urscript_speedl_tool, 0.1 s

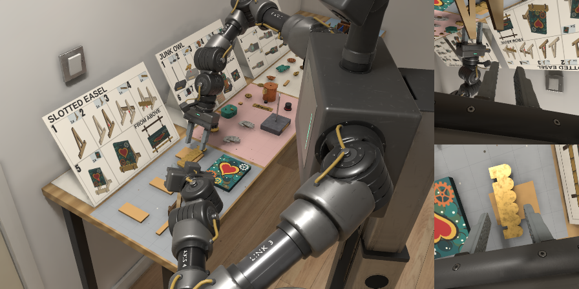R -46 885 1165, -20 94 -27, -80 0 59, 50. L -73 738 861, -30 35 89, -94 -29 -20, 24. Base. Camera 1791, 2 61 80, 100 -3 0

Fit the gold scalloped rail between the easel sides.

speedl(in_tool([-0.006, 0.001, 0.083, 0.00, 0.00, 0.00]), a=5) # right
rq_move(139) # right
speedl(in_tool([0.000, 0.000, 0.000, 0.00, 0.00, 0.00]), a=5) # left
rq_move(200) # left
set_base([0.000, 0.000, 0.00])
